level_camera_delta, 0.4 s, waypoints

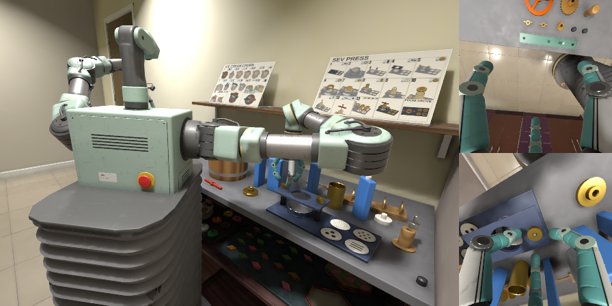R 224 300 706, 1 100 1, 15 -1 99, 52, tips 0 -35 146, 29 17 147, -29 17 147. L -485 117 1161, 0 100 0, 99 0 -11, 142, tips 0 82 147, 71 -41 147, -71 -41 147. Base. Camera 1213, 1 28 96, 100 -4 0

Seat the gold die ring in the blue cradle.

R617418547518479472556t500472500i524515500m476515500 L500500500 B500500500
